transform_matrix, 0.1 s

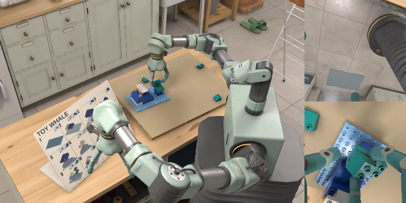R 423 -493 983, 2 -1 -100, -61 79 -2, 50, tips 0 -33 146, 28 17 147, -29 16 147. L 508 219 1199, 0 0 -100, 0 -100 0, 142, tips 0 82 147, 71 -41 147, -71 -41 147. Base. Camera 300 1015 2253, 7 -73 -68, -99 -10 1
right matrix: -0.794 -0.608 0.015 0.423 -0.608 0.794 -0.008 -0.493 -0.007 -0.016 -1.000 0.983; gripper: 0.050; thumb: 0.000 -0.033 0.146; index: 0.028 0.017 0.147; middle: -0.029 0.016 0.147
left matrix: 1.000 0.000 -0.002 0.508 0.000 -1.000 0.001 0.219 -0.002 -0.001 -1.000 1.199; gripper: 0.142; thumb: 0.000 0.082 0.147; index: 0.071 -0.041 0.147; middle: -0.071 -0.041 0.147
base: 0.000 0.000 0.000

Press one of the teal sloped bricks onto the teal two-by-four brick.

right matrix: -0.794 -0.607 0.016 0.423 -0.607 0.794 -0.009 -0.495 -0.007 -0.017 -1.000 0.990; gripper: 0.051; index: 0.029 0.017 0.147
left matrix: 1.000 0.000 -0.003 0.507 0.000 -1.000 0.001 0.219 -0.003 -0.001 -1.000 1.199
